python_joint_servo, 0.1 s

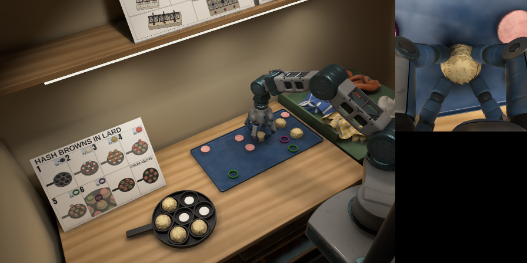R joints 52 -69 54 67 0 59 -13, 639 11 34, 0 0 -100, 87 50 0, 43, tips 0 -31 156, 31 0 157, 0 31 157, -31 0 157. Torso joints 579. Base. Camera -227 685 1024, 69 -30 -66, -47 -88 -9
arm.servo_j([0.908, -1.197, 0.951, 1.170, 0.001, 1.022, -0.235])
arm.gripper.move(0.043)
arm.move_thumb(0.000, -0.031, 0.156)
arm.move_index(0.031, 0.000, 0.157)
arm.move_middle(0.000, 0.031, 0.157)
arm.move_ring(-0.031, 0.000, 0.157)
torso.move(0.579)
base.move(0.000, 0.000, 0.000)

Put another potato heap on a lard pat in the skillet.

arm.servo_j([0.906, -1.196, 0.935, 1.171, 0.001, 1.036, -0.235])
arm.gripper.move(0.028)
arm.move_thumb(0.000, -0.025, 0.154)
arm.move_index(0.019, 0.000, 0.153)
arm.move_middle(0.000, 0.018, 0.152)
arm.move_ring(-0.020, 0.000, 0.153)
